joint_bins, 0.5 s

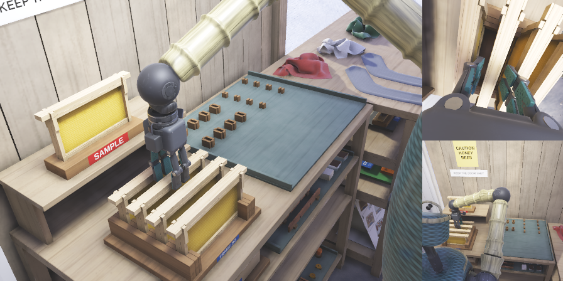R joints 124 7 61 100 -57 -65 -15, 648 163 1018, 0 -1 -100, -100 -1 0, 45. Torso joints 612. Base. Camera 83 707 1614, 53 -65 -55, -80 -60 -5

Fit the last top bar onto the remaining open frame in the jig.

144 134 142 127 143 109 125 102 128 128 128 128
